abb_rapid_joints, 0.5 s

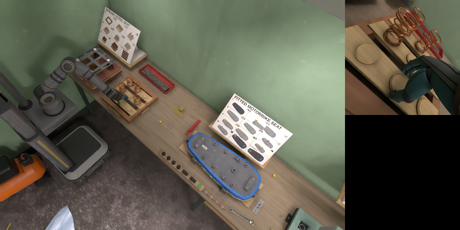R joints 8 50 -42 101 84 45 -99, 446 -264 51, -14 1 -99, 99 -1 -14, 46, tips 13 10 104, 18 68 105, 3 68 105. Torso joints 555. Base. Camera -92 -1107 1515, 42 28 -86, 64 -76 7
MoveAbsJ [8.2,49.5,-41.8,101.3,84.3,44.9,-99.4], vmax, fine, tool0;
g_MoveTo 45.7;
Set_thumb [13.0,9.6,104.3];
Set_index [18.0,67.8,105.2];
Set_middle [2.9,68.2,105.4];
Set_torso [555.4];
Set_base [0.0,0.0,0.0];

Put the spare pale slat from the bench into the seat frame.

MoveAbsJ [7.4,51.6,-42.6,98.8,81.1,45.2,-94.9], vmax, fine, tool0;
g_MoveTo 46.7;
Set_thumb [13.0,8.2,104.3];
Set_index [17.8,69.2,105.2];
Set_middle [3.2,69.6,105.4];
Set_base [0.0,0.1,0.0];
